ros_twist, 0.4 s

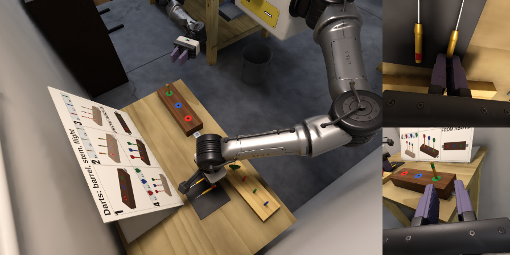R 426 -48 89, 86 51 0, 51 -86 0, 26. L 559 400 16, 0 0 -100, 4 -100 0, 7. Camera 687 592 702, -21 -47 -86, -86 50 -6

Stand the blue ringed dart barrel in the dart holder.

right_twist: {linear: {x: 0.000, y: 0.000, z: 0.000}, angular: {x: 0.00, y: 0.00, z: 0.00}}
right_gripper: {position: 0.026}
left_twist: {linear: {x: 0.058, y: -0.120, z: 0.088}, angular: {x: -0.67, y: -0.24, z: 0.52}}
left_gripper: {position: 0.000}
